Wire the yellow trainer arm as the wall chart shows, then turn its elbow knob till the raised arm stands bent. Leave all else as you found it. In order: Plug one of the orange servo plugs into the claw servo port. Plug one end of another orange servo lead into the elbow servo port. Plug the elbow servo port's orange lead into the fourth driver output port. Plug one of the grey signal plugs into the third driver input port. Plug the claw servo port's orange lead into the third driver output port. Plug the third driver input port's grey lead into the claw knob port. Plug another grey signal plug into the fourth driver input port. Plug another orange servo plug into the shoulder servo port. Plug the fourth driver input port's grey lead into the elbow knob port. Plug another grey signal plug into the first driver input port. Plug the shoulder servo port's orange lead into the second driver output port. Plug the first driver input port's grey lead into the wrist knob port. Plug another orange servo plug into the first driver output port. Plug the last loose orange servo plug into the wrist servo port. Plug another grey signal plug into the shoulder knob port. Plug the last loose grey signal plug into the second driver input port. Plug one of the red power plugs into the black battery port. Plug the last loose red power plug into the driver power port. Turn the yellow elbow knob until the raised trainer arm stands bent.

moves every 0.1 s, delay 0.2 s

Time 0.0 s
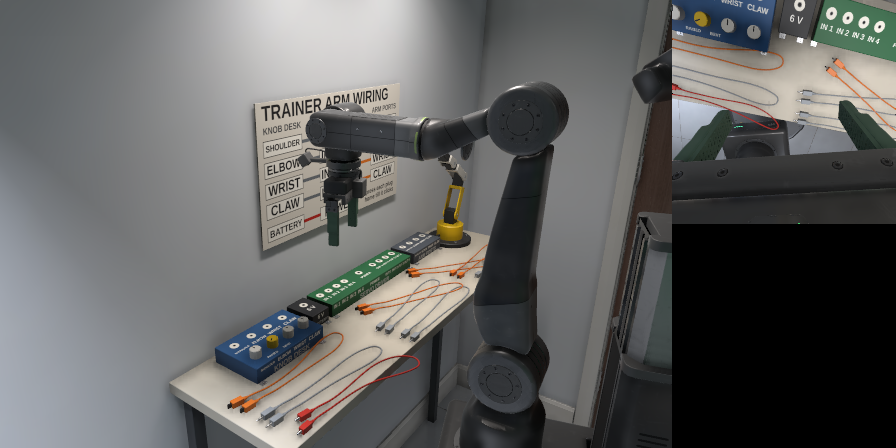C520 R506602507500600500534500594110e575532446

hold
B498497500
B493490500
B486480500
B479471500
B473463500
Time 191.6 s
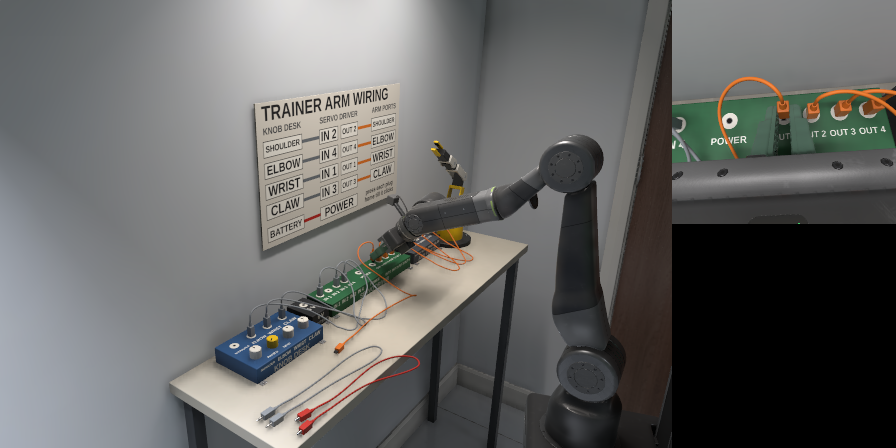C520 R528647583444571543561500579011e617562499

hold
hold
R500499499
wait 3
R499502499501500500500
R499504499
R499505499501500501500
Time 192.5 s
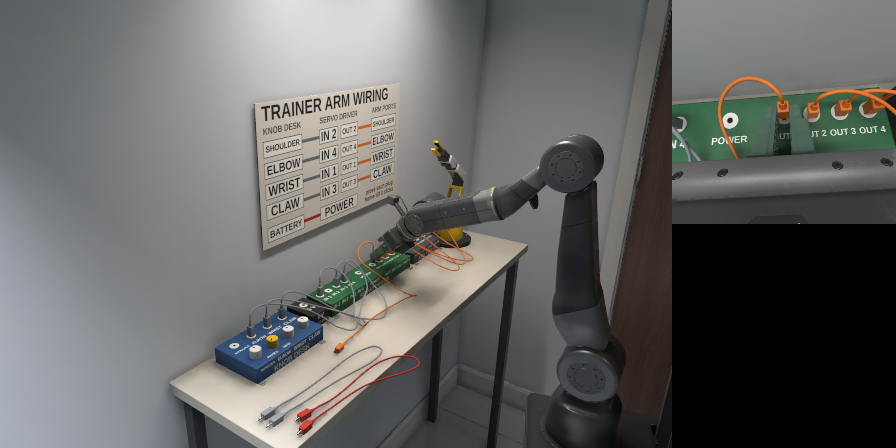C520 R528646583444571543561500579011e617562499

R500504499
R500505499
R500507499
R500509499
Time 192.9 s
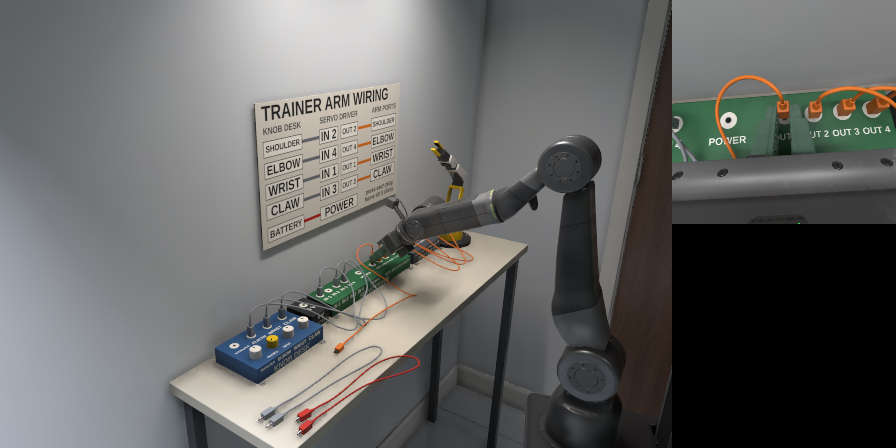C520 R528648583444570544561499579011e616562499

R500510499
R500509499
R500505499
R500502499
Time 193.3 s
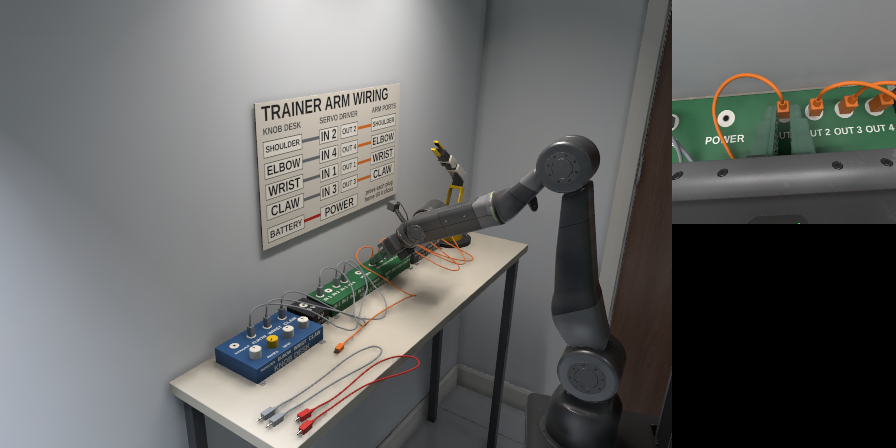C520 R528650583443569545561499579011e616562500

R500499499
R500498499
hold
hold
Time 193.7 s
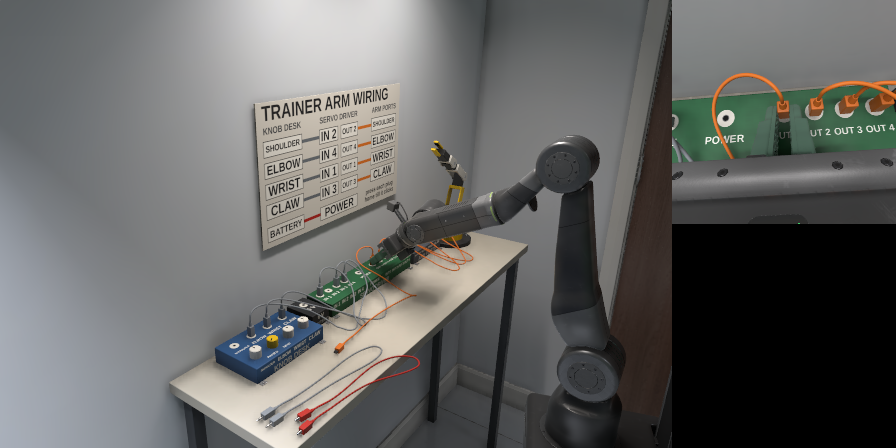C520 R528650583443570544561499579011e616562500

R500498499500500500514
R500498499500500500506
hold
hold
hold
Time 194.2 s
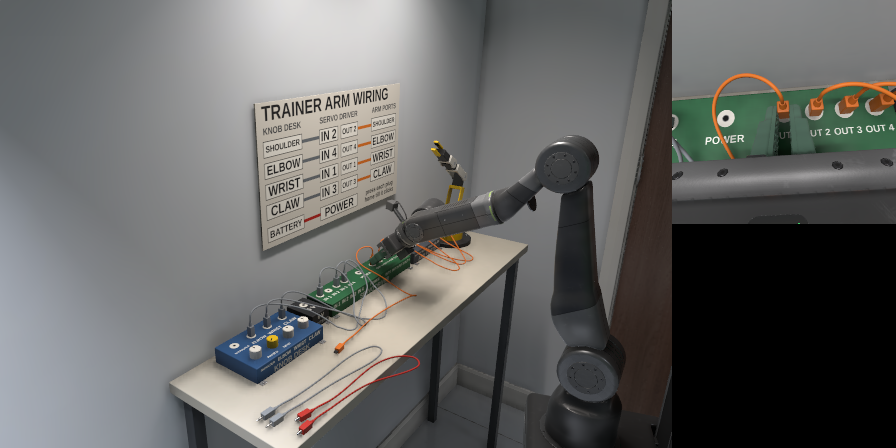C520 R528650583444570544561499579011e616562500

R501500499
hold
hold
hold
R504495496
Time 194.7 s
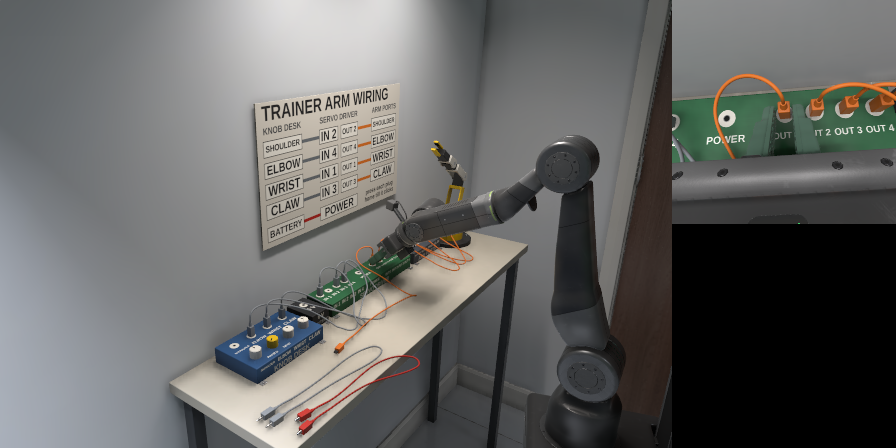C520 R528650583444570544561499579017e616562500

R509488492500501500500
R516480487498503499500
R520474482495507498495
R521471479493511497500
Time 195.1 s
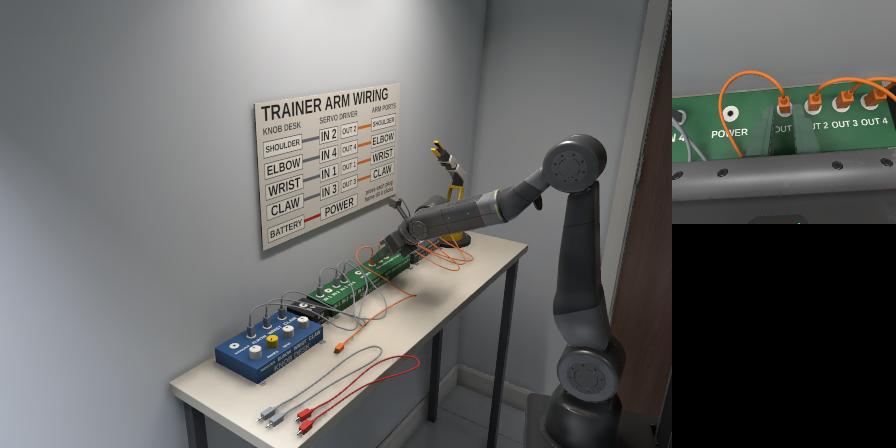C520 R530647581445570544562500578017e618561498

R520472477491514496500
R516476475490515495505
R511482471490515495500
R504490466489516495500
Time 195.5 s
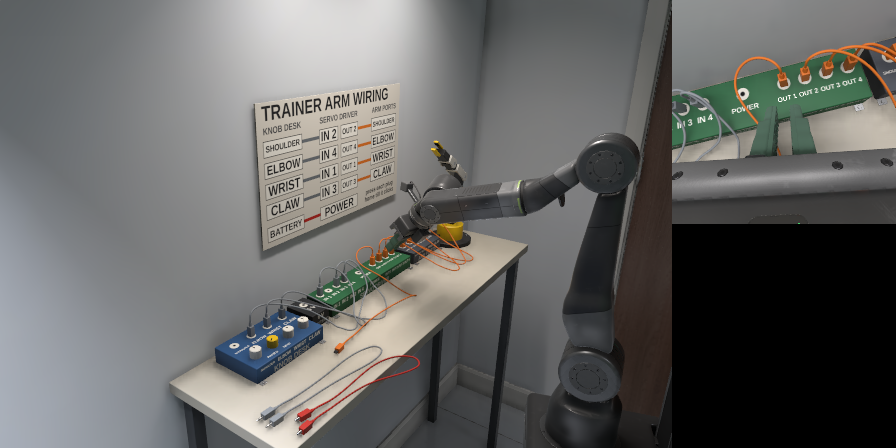C520 R538636573454577545573504568012e630559489

R499497462489516495500
R496501460489515495500
R494502458489515495500
R493502458489516495500
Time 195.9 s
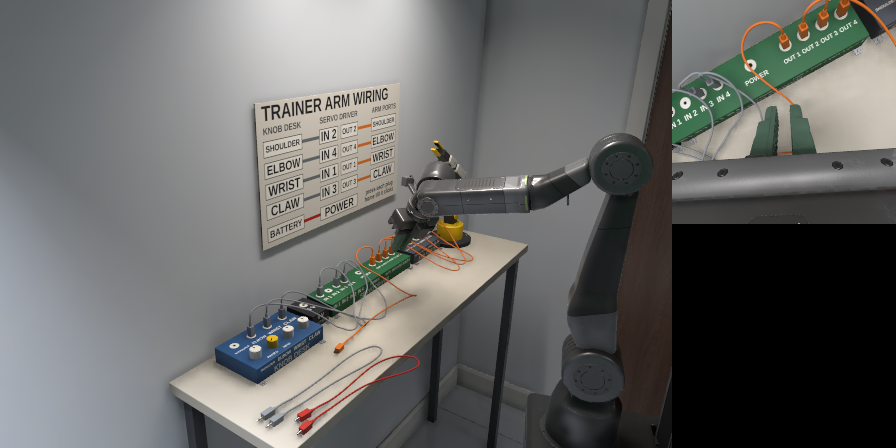C520 R541631556472587540589508546012e634559486

R492503459489516495500
R489506461489515495500
R485508463489515495500
R480511464489516496500
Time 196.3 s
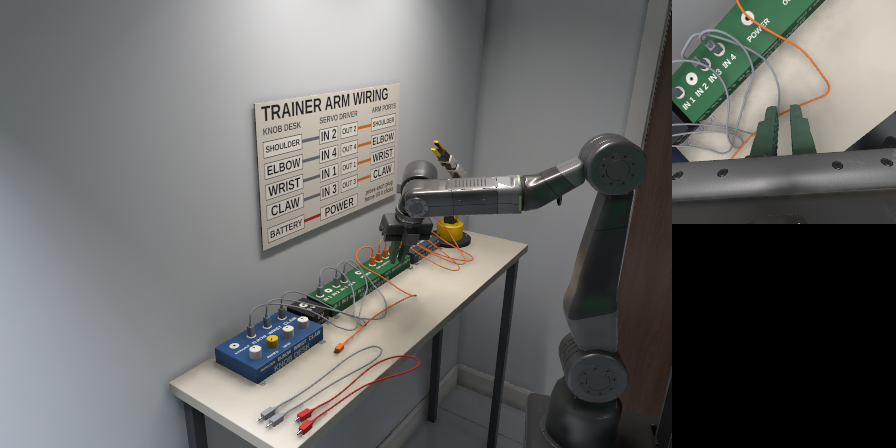C520 R538632539487594531597506522012e630559487

R477512466489516496500
R477512467489515495500
R477512467489515495500
R477512467489516496500
